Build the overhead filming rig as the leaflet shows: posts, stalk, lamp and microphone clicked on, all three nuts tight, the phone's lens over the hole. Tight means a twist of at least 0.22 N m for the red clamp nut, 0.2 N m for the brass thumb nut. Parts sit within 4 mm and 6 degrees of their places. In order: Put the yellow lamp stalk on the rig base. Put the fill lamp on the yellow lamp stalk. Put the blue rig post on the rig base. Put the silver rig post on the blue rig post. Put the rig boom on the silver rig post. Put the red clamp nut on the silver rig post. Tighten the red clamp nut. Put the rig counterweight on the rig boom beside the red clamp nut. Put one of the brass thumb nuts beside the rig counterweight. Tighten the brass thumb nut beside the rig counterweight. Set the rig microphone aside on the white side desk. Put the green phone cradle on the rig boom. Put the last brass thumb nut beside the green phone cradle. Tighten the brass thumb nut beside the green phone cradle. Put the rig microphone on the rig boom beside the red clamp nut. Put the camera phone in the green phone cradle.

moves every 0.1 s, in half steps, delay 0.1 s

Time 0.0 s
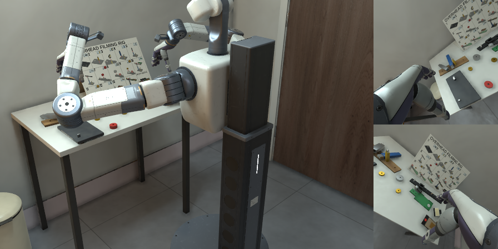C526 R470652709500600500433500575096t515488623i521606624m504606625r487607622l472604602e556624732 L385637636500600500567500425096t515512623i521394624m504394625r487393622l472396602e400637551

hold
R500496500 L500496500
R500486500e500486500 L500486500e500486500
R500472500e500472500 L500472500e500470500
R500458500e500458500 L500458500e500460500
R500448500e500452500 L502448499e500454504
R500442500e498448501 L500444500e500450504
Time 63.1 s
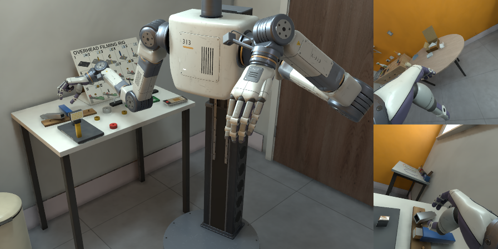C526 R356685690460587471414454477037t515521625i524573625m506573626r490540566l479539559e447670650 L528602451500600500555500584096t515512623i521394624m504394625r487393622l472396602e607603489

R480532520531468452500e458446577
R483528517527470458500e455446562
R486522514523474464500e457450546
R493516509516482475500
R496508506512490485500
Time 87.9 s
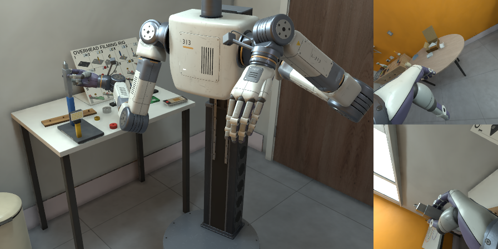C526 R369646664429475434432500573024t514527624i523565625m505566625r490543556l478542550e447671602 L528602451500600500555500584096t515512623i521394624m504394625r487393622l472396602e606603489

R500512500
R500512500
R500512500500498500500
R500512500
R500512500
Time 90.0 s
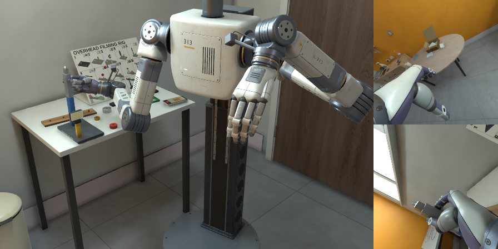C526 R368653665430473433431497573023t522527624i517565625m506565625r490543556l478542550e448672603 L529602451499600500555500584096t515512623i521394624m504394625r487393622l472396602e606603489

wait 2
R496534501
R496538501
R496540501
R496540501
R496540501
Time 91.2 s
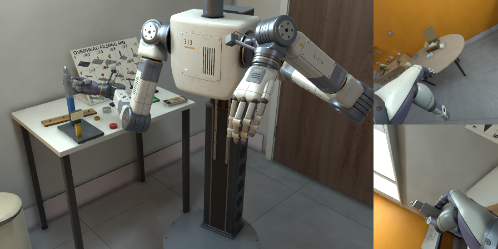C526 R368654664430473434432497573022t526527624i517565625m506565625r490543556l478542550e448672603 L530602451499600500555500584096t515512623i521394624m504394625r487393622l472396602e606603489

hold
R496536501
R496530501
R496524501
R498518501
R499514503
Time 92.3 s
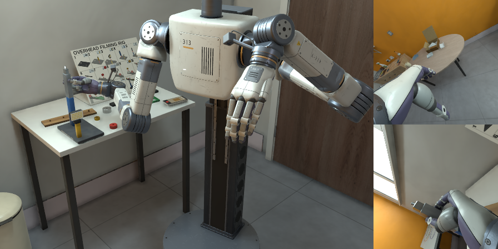C526 R368653665430475433431499573023t523527624i516565625m505565625r490543556l478542550e449672603 L528602451500600500555500584096t515512623i521394624m504394625r487393622l472396602e606603489

R500490500
Rt501547474
hold
hold
R502498499500500500500
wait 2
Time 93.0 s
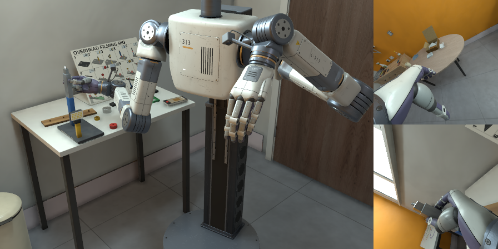C526 R368653665430475433431500573023t522527624i516565625m504565625r490543556l478542550e449672603 L528602451500600500555500584096t515512623i521394624m504394625r487393622l472396602e606603489

hold
R502498499500500500500
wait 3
Rt502545478i504475491m501478489
Rt500522493i503489497m501489496
Rt499500500i499500500m499500500
Rt499498500i499503500m499502500
Rt499496500i498505500m499504500
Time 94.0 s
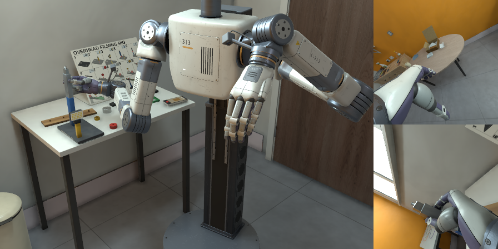C526 R368653665430476433431500573025t523525625i517565625m505565626r490543556l478542550e449672603 L528602451500600500555500584096t515512623i521394624m504394625r487393622l472396602e606603489

Rt498495499i501507500m500505499r500499502l500499501
Rt495496499i503504500m501504499r500498506l501498505
Rt494499500i505501500m501502500r500499504l500498504
Rt496498500i504502500m501504500r500497504l501499506
R507486508498500501500t498496500i504506500m501506500r500498504l500499504
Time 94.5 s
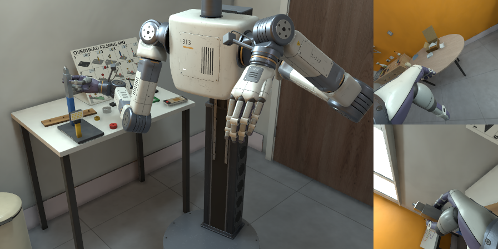C526 R369653665430476433431500573036t518520624i519571625m505572625r490541560l478540554e449672603 L528602451500600500555500584096t515512623i521394624m504394625r487393622l472396602e606603489

R518462519t499498500i503504500m501503500l501499504
R530452534506496500500t499493500i502509500m501508500l500500502
R537462548516490498500r500500502
R542490561533484498500l500500501e517518604
R540518568549478499500r500501501
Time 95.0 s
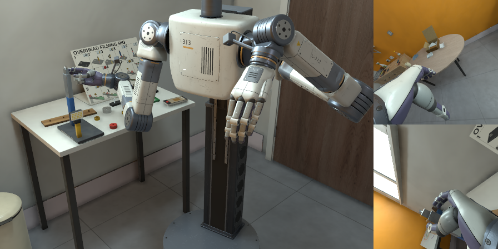C526 R374645670431479430429497571052t515514624i523580625m506581625r490539564l478539559e451674611 L528602451500600500555500584096t515512623i521394624m504394625r487393622l472396602e606603489

R539536571557476498500r500501501
R539542571557474498500
R541542570559474497500
R540542568559474497500e546474626
R539542566559474497500e557464620
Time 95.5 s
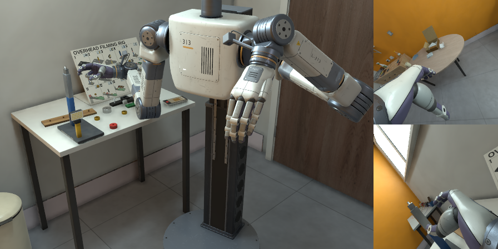C526 R385654687448516416416471546055t515512624i523582625m506582625r490540566l478539560e458674643 L528602451500600500555500584096t515512623i521394624m504394625r487393622l472396602e606603489

R539542566559474497500e570454621
R539542565559474497500e567444612
R539542565559474497500e547444593
R538542563559474499500
R537544561559476499500
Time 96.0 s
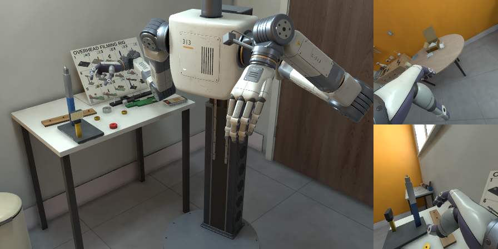C526 R395667704467558425409458507055t515512624i523582625m506582625r490540566l478539560e473662671 L528602451500600500555500584096t515512623i521394624m504394625r487393622l472396602e606603489

R540544562559474499500
R542544561559474497500
R541544559559474497500
R541546559561474497500
R541548559561474497500
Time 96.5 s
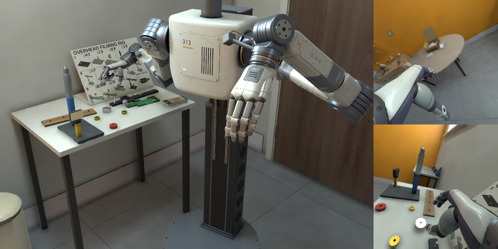C526 R406679721482589458412466467055t515512624i523582625m506582625r490540566l478539560e477652684 L528602451500600500555500584096t515512623i521394624m504394625r487393622l472396602e606603489

R540546558559474497500
R537544554555476499500
R533538548547480500500e516500496
R526528535536484499500e510506492
R517518522523490500500
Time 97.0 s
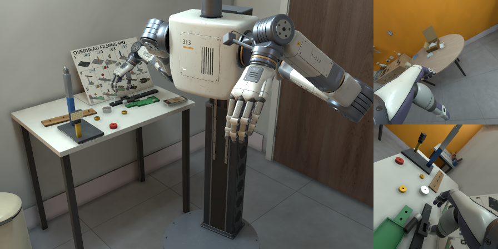C526 R416691736488599501421491439055t515512624i523582625m506582625r490540566l478539560e482648687 L528602451500600500555500584096t515512623i521394624m504394625r487393622l472396602e606603489

R509510512513494500500
R504506505506498500500
R501502502
hold
hold
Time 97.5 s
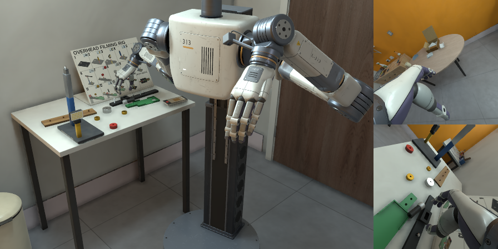C526 R418693740488598512425499434055t515512624i523582625m506582625r490540566l478539560e483649686 L528602451500600500555500584096t515512623i521394624m504394625r487393622l472396602e606603489

R500518500
R499534503501500497500
R499540503
R497534503
R499532503
R498526501
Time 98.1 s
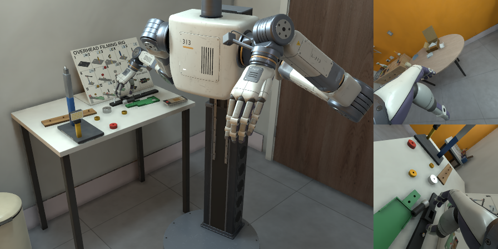C526 R418700740489599513425500434055t515512624i523582625m506582625r490540566l478539560e482650685 L528602451500600500555500584096t515512623i521394624m504394625r487393622l472396602e606603489

R498516501
hold
hold
Rt500505500i501495500m500495500
hold
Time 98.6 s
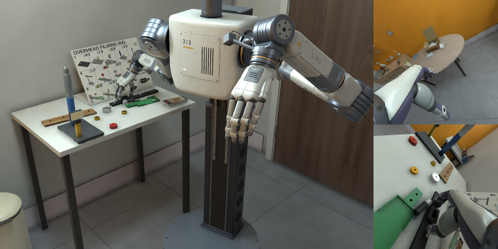C526 R418703741489599513425500434055t515512624i523582625m506582625r490540566l478539560e480650685 L528602451500600500555500584096t515512623i521394624m504394625r487393622l472396602e606603489

Rt500505500m500495500
Rt500504500i500495500m500495500
Rt500504500i500495500m500495500
Rm500495500
Rt500499500i500496500m500495500
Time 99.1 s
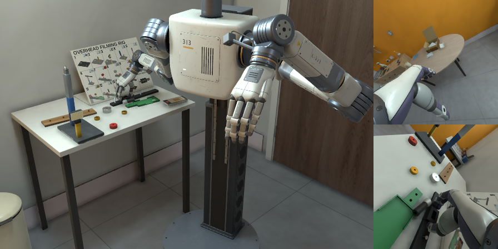C526 R418703741489599513425500434043t515517624i524577625m506574625r490540566l478539560e480650685 L528602451500600500555500584096t515512623i521394624m504394625r487393622l472396602e606603489

Ri500496500m500495500
Ri500496500m500495500
Ri500501500m500495500
Rm500495500
Rt501512499i499496500m500496499r500500499l500500499
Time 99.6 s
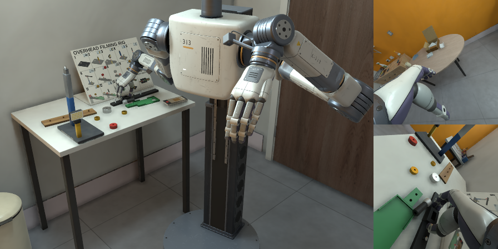C526 R418703741489599513425500434041t515515624i524574625m506568626r490540566l478539560e480650685 L528602451500600500555500584096t515512623i521394624m504394625r487393622l472396602e606603489

Rt502524496i499490499m499491496r500500497l501500497
Rt503532492i499486497m499487494
R502500499m499485494r500500497l501501497
R502482499t502531491i499489497m500481492r500500497l501501497
R500462500r500500497
R500452500r500500497l500500498
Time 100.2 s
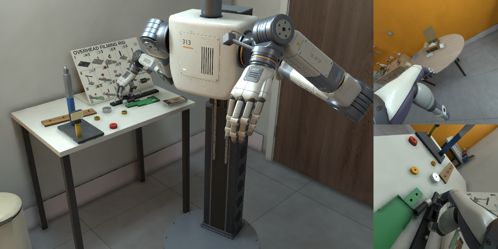C526 R418703741489599513425500434034t515519624i523569624m506568625r490540562l479540556e481650685 L528602451500600500555500584096t515512623i521394624m504394625r487393622l472396602e606603489

R500458500t500523495i500494499m499485495r500500497l500500498
R500476500t500525494i499493499l500500498
R500490500t501528492i499492498m498483493r500501498l500501498
Rt501531491i499490498m498481493
Rr499501499l500501499
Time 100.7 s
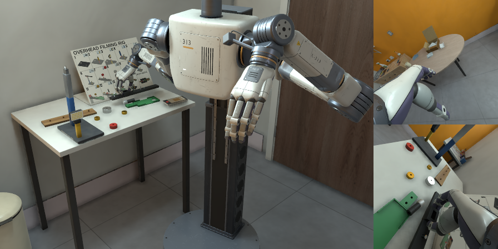C526 R418695741489599513425500434034t516519625i523569625m507568626r491540558l479540553e483648686 L528602451500600500555500584096t515512623i521394624m504394625r487393622l472396602e606603489

Rr499501499l500501499
R493490492503506503500m500481492
R478474480506514511500
R460454461511526519500t500531491r500501499e522548445
R444436442515536529500
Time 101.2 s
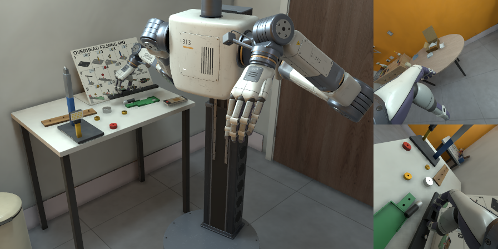C526 R416693739486598515422499437034t516519625i524569625m507568626r490541557l478541551e484650684 L528602451500600500555500584096t515512623i521394624m504394625r487393622l472396602e606603489

R435430428517542534500
R432430419518546538500
R430432415518546538500e488572381
R430438413518548538500e467568369
R431440417518548536500e446558364
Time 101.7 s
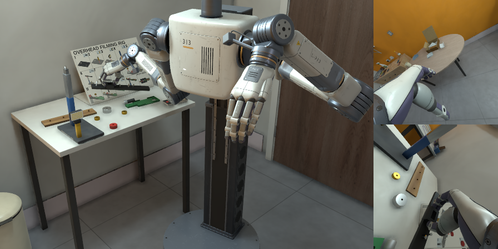C526 R400677723469588537407481467034t516519625i524569625m507568626r490542556l478542551e487667660 L528602451500600500555500584096t515512623i521394624m504394625r487393622l472396602e606603489

R430440415516550532500e424548353
R432432419513552529500e393532343
R434424420507556525500e364508333
R440412424498556518500e337478334
R445402426487554511500
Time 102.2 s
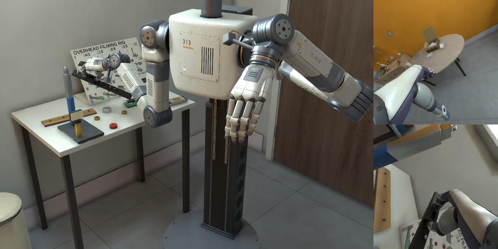C526 R382660703469573560410457506034t516519625i524569625m507568626r490542556l478542551e465677623 L528602451500600500555500584096t515512623i521394624m504394625r487393622l472396602e606603489

R453394430475550503500
R462392433468546495500
R471392434459540487500
R476394430453532483500
R479406427450526480500
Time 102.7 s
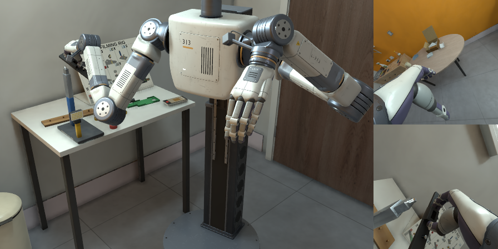C526 R372635685492585552423462551034t516519625i524568625m507568626r490542556l478542551e421655593 L528602451500600500555500584096t515512623i521394624m504394625r487393622l472396602e606603489

R479426420447520479500
R481462426454516481500
R486504444467510485500
R489526464479504491500
R494524483490500495500
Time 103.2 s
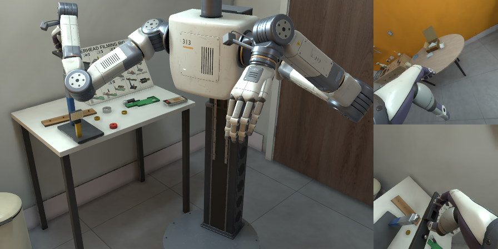C526 R368621666512598515431497572034t516519625i524569625m507568626r490542556l478542551e402629587 L528602451500600500555500584096t515512623i521394624m504394625r487393622l472396602e606603489

R498514494
R500508500
R500506500498500501500
R500504500
hold
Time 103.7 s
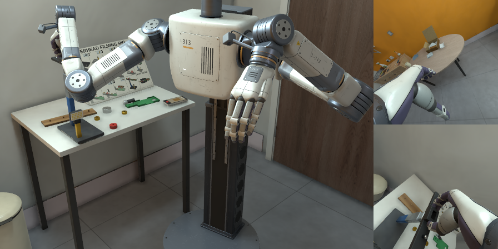C526 R367625664513599511431501572034t516519625i524568625m507568626r490542556l478542551e403629586 L528602451500600500555500584096t515512623i521394624m504394625r487393622l472396602e606603489

hold
R502500499
hold
hold
R500500500499500498500
R501504502499502498500
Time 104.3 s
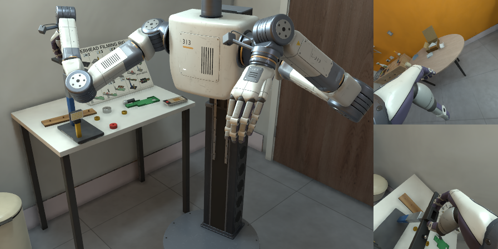C526 R367626664513599511431501572034t516519625i524568625m507568626r490542556l478542551e404629585 L528602451500600500555500584096t515512623i521394624m504394625r487393622l472396602e606603489

R501508502499504498500
R501510502
R500510500t499531491i499492498r500501500
R500510500
R500510500
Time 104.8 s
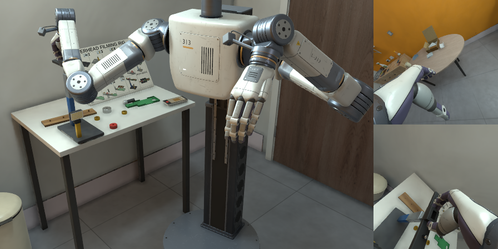C526 R367628664514598510432502573034t515519625i524569625m507568626r490543556l478542551e404630585 L528602451500600500555500584096t515512623i521394624m504394625r487393622l472396602e606603489

R500510500
R500510500
R500510500
R500510500
R500510500
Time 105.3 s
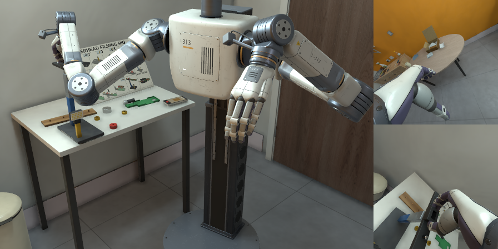C526 R367631664514598510432502573034t515519625i524569625m507568626r490543556l478542551e406632585 L528602451500600500555500584096t515512623i521394624m504394625r487393622l472396602e606603489

R502512499
R502510499t501531491m498480491
R500510500
R500510500
R500512500
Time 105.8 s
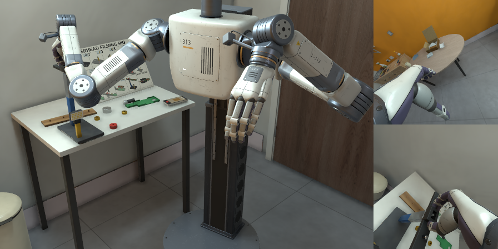C526 R367634664514598510432502573034t515519625i524569625m507568626r490543556l478542551e407633584 L528602451500600500555500584096t515512623i521394624m504394625r487393622l472396602e606603489

R500510500
R500510500
R502506499
hold
hold
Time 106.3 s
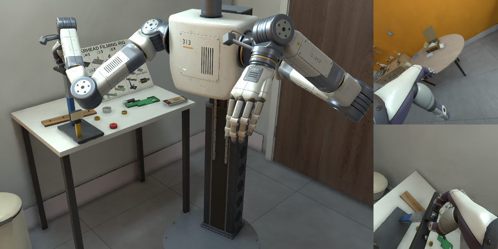C526 R367637664514599510432502573034t515519625i524569625m507568626r490543556l478542551e408635584 L528602451500600500555500584096t515512623i521394624m504394625r487393622l472396602e606603489

R500500500
hold
R500502500t500518496i500496499m499489496
Rt500502500i500499500m500499500
Rt500498500i500502500m500502500
Rt500496500i500504500m500504500
Rt500495499i500507500m500508499r500499502l500499501
R500502500500500500500t500498499i500508500m500508499
Rt500501500i500509501m500504500r500498506l500498505
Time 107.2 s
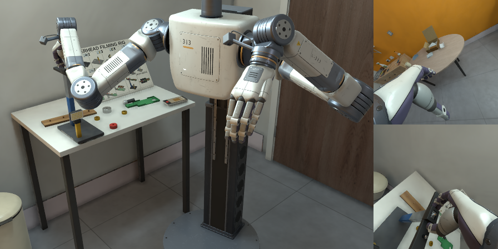C526 R368637664514598510432502573044t515514624i523572624m507575625r490542557l478541552e408635584 L528602451500600500555500584096t515512623i521394624m504394625r487393622l472396602e606603489

Rt500503500i500507501r500499504
R498490501t500497500i500513500m500505500
R498466501i500513500r500500502l501500502
R499446503497504503500t500498500i501508500m500502500r500500502
R507440508489512510500i500496500r500500502l501500502
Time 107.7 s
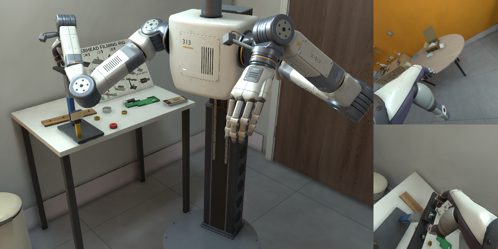C526 R367633664514599510432502573057t515512624i523588625m507582625r490541562l478539557e407633584 L528602451500600500555500584096t515512623i521394624m504394625r487393622l472396602e606603489

R518450519479522518500i500492500r500500502l500500502
R528474530469532526500i500493500r500500502
R533500537465538532500l500500502
R531512538466542534500r500499501
R526516537468544533500i500499500r500499501e479466518
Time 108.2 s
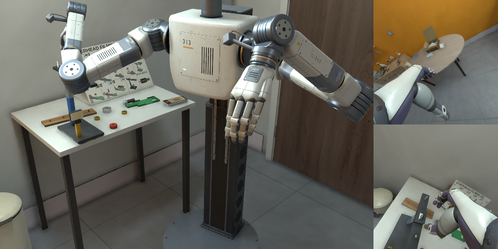C526 R372625669493599487451508587052t515513624i524581625m507580626r490541565l479539559e398621587 L528602451500600500555500584096t515512623i521394624m504394625r487393622l472396602e606603489

R524518536467546531500e480466520
R521524535466548530500e481466518
R518526532467548527500
R517530528467550527500
R515530524469552524500
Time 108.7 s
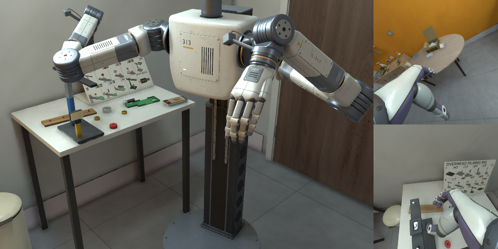C526 R376630677458586470485526595052t515513624i524580625m507580626r490540566l479539560e393612592 L528602451500600500555500584096t515512623i521394624m504394625r487393622l472396602e606603489

R516534520468552523500
R515534518466552519500
R514536516468552516500
R514536510467552514500
R515538505467554514500
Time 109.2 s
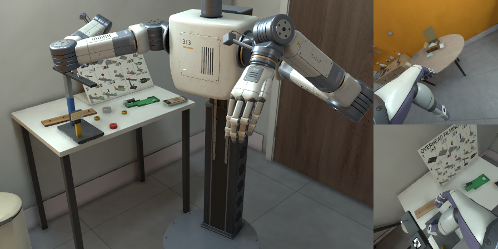C526 R379638682431567474519552583052t515513624i524580625m507580626r490540566l479539560e391602594 L528602451500600500555500584096t515512623i521394624m504394625r487393622l472396602e606603489

R516538503466554512500
R515538501467554508500e498472501
R516538498466554506500e499474503
R517538494464556507500
R520538491463556505500
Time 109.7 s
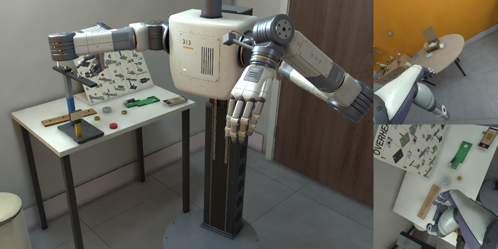C526 R382647683417555493545575548052t515513624i524580625m507580626r490540566l479539560e390595594 L528602451500600500555500584096t515512623i521394624m504394625r487393622l472396602e606603489

R519538489465554502500
R521538488465554502500
R522538485464554501500
R524536485464554501500
R523538483463554499500
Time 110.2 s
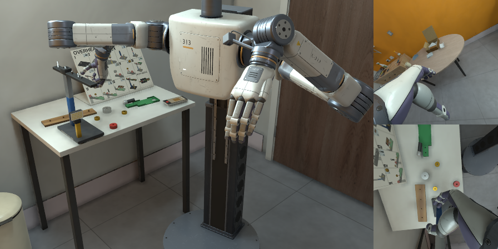C526 R388657681417554516554584498052t515513624i524580625m507580626r490540566l479539560e390585597 L528602451500600500555500584096t515512623i521394624m504394625r487393622l472396602e606603489

R526538484463554497500e494476530
R525538482462554495500
R527538481464554494500
R528538483463552492500
R530540483462552490500
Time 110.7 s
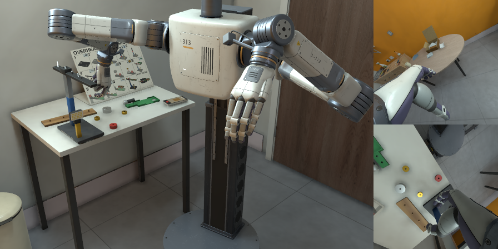C526 R395667677431564534543574449052t515513624i524580625m507580626r490540566l479539560e388578605 L528602451500600500555500584096t515512623i521394624m504394625r487393622l472396602e606603489

R531540484462552489500
R530542483461552487500
R528540483460550485500
R528542483461548482500e496512563
R529542485460548478500
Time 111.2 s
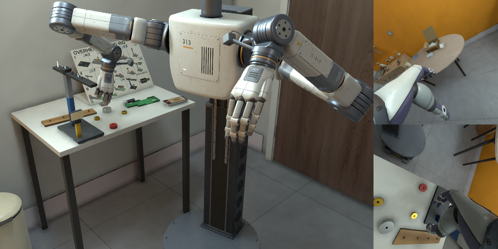C526 R403678673455582535518547413052t515513624i524580625m507580626r490540566l479539560e387575619 L528602451500600500555500584096t515512623i521394624m504394625r487393622l472396602e606603489

R528544483459548477500
R527546481461548476500
R525548480462544473500
R521544482464540473500
R518540480468536476500
